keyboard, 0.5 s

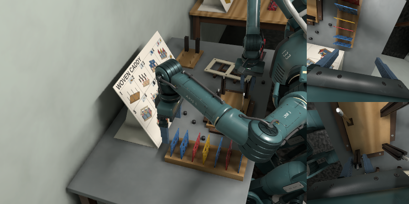R 329 880 1136, 1 100 1, -93 0 37, 30. L 3 739 771, 0 100 0, -36 0 -93, 110. Base. Camera 954, -5 63 77, 100 8 0

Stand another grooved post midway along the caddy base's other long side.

R> r32
